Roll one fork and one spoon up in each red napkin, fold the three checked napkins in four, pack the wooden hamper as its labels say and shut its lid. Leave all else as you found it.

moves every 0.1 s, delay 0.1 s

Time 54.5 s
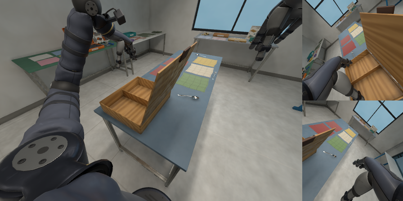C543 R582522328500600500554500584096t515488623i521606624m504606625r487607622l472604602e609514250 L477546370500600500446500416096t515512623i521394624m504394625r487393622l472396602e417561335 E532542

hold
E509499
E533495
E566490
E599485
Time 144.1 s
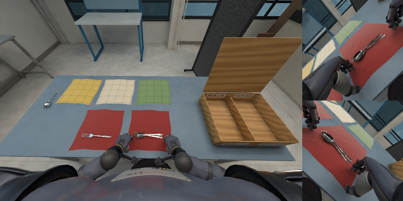C555 R530670284500600500486500599047t515516624i521578626m504578625r488576622l473579610e609616230 L469670287499600500479500402046t515484625i521423626m504423625r487422622l473420609e397612218 E500554

Rt501515497i500492498m500496499 L500500500t501483497i500510498m500505499
Rt500501500i500499500m500499500l500500499 Lt500499500i500501500m500502500l500500499
Rl500499500 Lt499501500l500501500
R499500501 Lt499506501
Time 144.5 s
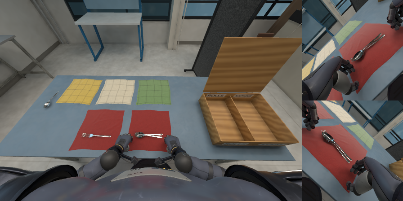C555 R530670284500600500487500599031t516526623i521571625m504573625r488574622l473577609e609616230 L469670287500600500479500402031t516474623i521430625m504427625r487426622l473423609e397612218 E500554

Ll500501500
hold
hold
R500503500 L500503501
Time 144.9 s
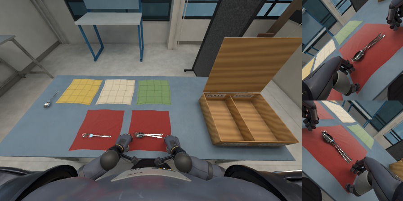C555 R530670284500600500487500599039t515520624i521573626m504574625r488574622l473576609e609616230 L469670287500600500479500402039t515480624i521426626m504426625r487426622l473424609e397612218 E500554

R500506501 L500507501
R500508501 L501509501
R500508501 L500509501
R500508501 L500508501
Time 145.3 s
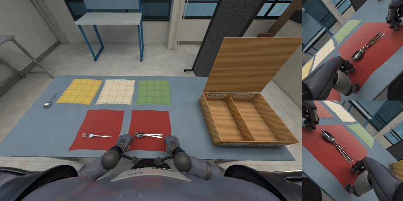C555 R530672285500600500487500599039t515520624i521573626m504574625r488574622l473576609e608616230 L470673287500600500479500402039t515480624i521426626m504426625r487426622l472424609e398613218 E500554

R500507501e501500503 L500507501
R500504501 L500504501
hold
R501502500500500500500
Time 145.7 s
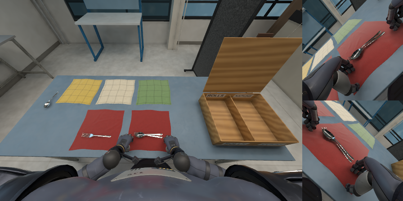C555 R529674285500600500486500599039t515520624i521573625m504574625r488574622l473576609e608617231 L470674288500600500479500402039t515480624i521427625m504426625r487426622l472424609e398613218 E500554

Ri500501500
Rt500503500i500498500m500497500r500497500l500498500 Lt500497500i500502500m500503500r500503500l500503500
Rt501511498i500494499r500493500l500494500 Lt501489498i500505499r500506500l500506500
Rt502523494i500488497m500494498 Lt502478495i500511498m500505499r500506500
Rt502528491i500485496m500493498r500495500l500495500 Lt502474492i500514497m500506498r500505500l500504500
R500501500t501515496i500491498r500496500l500496500 Lt501486496i500509498r500504500l500504500
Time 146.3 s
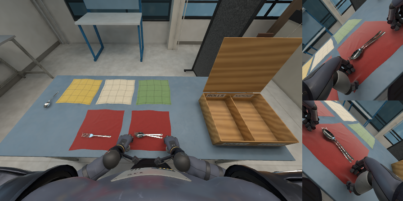C555 R530675285500600500486500599022t516531622i521567624m504570624r488569622l473571610e608616231 L470675288500600500479500402023t516469623i521432625m504430625r487431622l472429609e398613218 E500554

Rt500500501i500498500m500497500r500496500l500496500 Lt500500501i500503500m500503500r500504500l500505500
Rt499492504i500501502m500499501r500496500l500495500 Lt499506503i500499501m500501501l500503500
Rt499492504i500502502r500496500 Lt499510503i500496501m500499501r500499500l500499500
Rt499496502i500500501m500498501r500497500l500497500 Lt499510503i500495501m500498501r500502500l500502500
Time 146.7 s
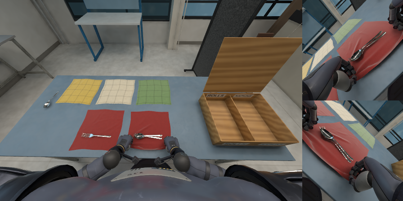C555 R530675285500600500486500599006t516542620i521560623m504565624r488564622l472566610e608616231 L470675288500600500479500402007t516459620i521440624m504435624r487436622l472434609e398613218 E500554

Rt500498501r500497500l500497500 Lt500503502i500498501m500499501r500503500
Rt500498501i500501501 Lt500495499i500502500m500501500
Rt500497502r500498500l500498500 Lt501491498i500504500
Rt500502500i500499500m500499500 Lt501485495i500508498m500504499l500501500
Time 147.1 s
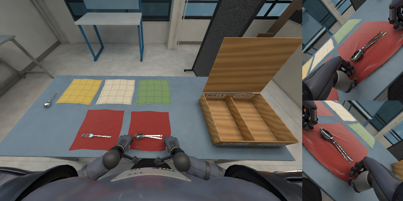C555 R530675285500600500486500599009t516537622i521559624m504563624r488560622l472561610e608616231 L470675288500600500479500402014t516465623i521438624m504435624r487438622l472436609e398613218 E500554

Rt500504499i500498500m500498500r500498500l500498500 Lt502481492i500511496m500506498
Rt501511496i500494498m500495499 Lt503475487i499515494m501509497r500502500l500502500
Rt502519492i499490496m500493498r500498500l500498500 Lt503479488i499514494l500502500
Lt504482490i499514495m500504499r500503500l500503500
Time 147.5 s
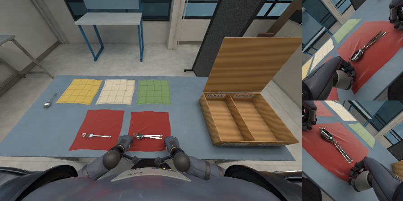C555 R530675285500600500486500599003t516541622i521557624m504561624r488558622l472559610e608616231 L470675288500600500479500402000t516450618i521443623m504441622r487439622l472437609e399613218 E500554

Rt501508496i500494498r500498500l500498500 Lt500514506i500496502m499495503
Rt503516492i500488496m500496499 Lt501504503i500502500m500498502
Rt504520489i499485494m500494498 Lt500514506i500499501m500499502
Rt504518490i499485494r499498500l500499500 Li500501501m500503501
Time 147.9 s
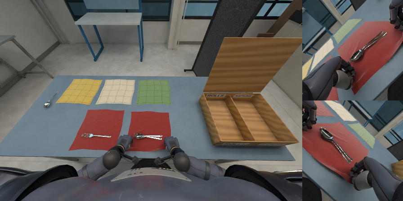C555 R530675285500600500486500599000t515549619i521556624m504555623r488556622l472557610e608616231 L470675288500600500479500402000t515454621i521442624m504440624r487442622l472440609e398613218 E500554

Rt503514493i499486495m500496499l500498500 Lt501496499i500502500m500501500r500502500l501501500
Rt503510496i500488496m500498500r500498500 Lt502484494i500506498m500502499r500503500l501502500
Rt500486506i500502501m500504502r500504500l501504500 Lt501486495i500505498l500503500
Rt500493505i500498501m500499502r500494500l501494500 Lt502481491i500510496m500504498l500502500
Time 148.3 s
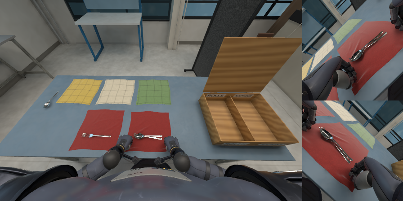C555 R529675285500600500486500599000t515550619i521555624m504554623r487554622l472555610e608616231 L470675288500600500479500402000t516454622i521444624m504442624r487444622l473441609e398613218 E500554

Rr500494500l500494500 Lt500507503i500500501m500500501r500504500l500503500
Ri500497501m500496501l500493499 Lt500506504i500501501m500501502r500506500l500505500
Rt501503501i500495500m500495500r500497499 Lt500504503i500502501m500502502r500506499
Rt501504500i500494499m500495500 Lt500498501i500503501m500504501r500505499l500505500
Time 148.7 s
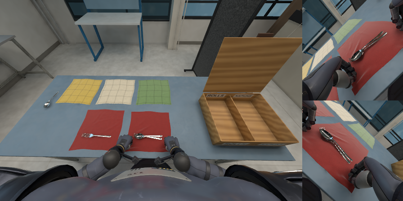C555 R529674285500600500486500599000t514542624i521553626m504553625r487549622l472550609e608616231 L470675288500600500479500402000t515457623i521445625m504444625r487448622l472445609e398613218 E500554

Rt501505500m500495500 Lt500496500i500504500m500505500l500504500
Rt502509497i499493498m500497499 Li500506500m500505500
Rt504526488i498484493m501494496 Li500507499m500506500
Rt506542477i497475487m502488493 Lt501495499m500504499
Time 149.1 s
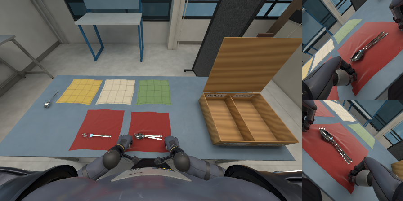C555 R529674285500600500486500599000t514543625i521551626m504548626r487547621l472549609e608616231 L470674288500600501479500402000t515457625i521447626m504448626r487453621l472451609e398613218 E500554

Rt507544475i496473486m502487493 Lt502480492i498511495m500505497
Lt505463482i497521491m501510495
Rt507537477 Lt507454473i497525487m501513493
hold
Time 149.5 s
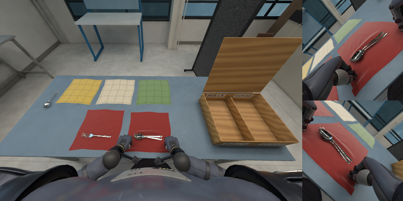C555 R529674285500600500486500599000t513551623i522549625m503547625r487547621l472549609e608616231 L470674288500600500479500402000t513455625i521450625m504452625r487453621l472451609e398613218 E500554

hold
hold
hold
hold
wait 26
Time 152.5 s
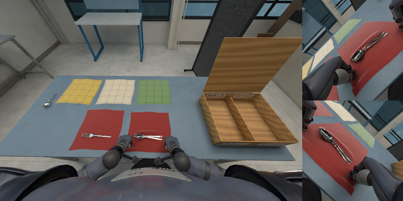C555 R530674285500600500486500599000t513552623i522549625m503547625r487547621l472549609e608616231 L470674288500600500479500402000t514451624i522449626m505452625r487453621l472451609e398613218 E500554

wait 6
R500497500t508537477 L500497500t507459475
R500491500t506530483i496479490m503490495 L500492500t506466481i497521490m500510494r500499500l500499500
R500487500t503507496i498496498m502501499r500507500l499506501 L500488500t503490494i499506497m500498498r500492501l499494500
R501488498t502480502i499513500m501517501r500515501l500519501 L500488498500499500500t501518501i500487500m499482500r499481501l500480501
R502493491503502500500t503474502i500520501m501521501r499520501l500521500 L498492490503496499500t501522501i500482500m499479500r499477501l500478500
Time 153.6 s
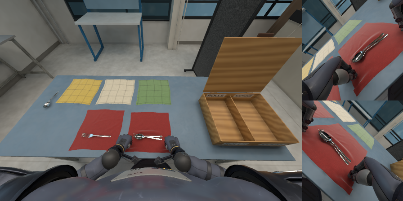C555 R530671285500600500487500599000t513551623i522551626m502548625r487549621l472551609e609616231 L469672288500600500479500402000t515452624i522447626m505451625r487451621l472449609e398613218 E500554

R504497485505504501500t502476503i501518500m500516501r501513500 L497497482505493499500t500524501i500485500m499483501r501485500l501484500
R503499487504504501500t500483501i499511500m501511500r501510499l501509499 L498499485504494499500t500515500i499490499m500491500r501492499l501492499
R501500495i499504499r501506500 L499500494i499496499
R500506500t500495499 L500506501e500500502
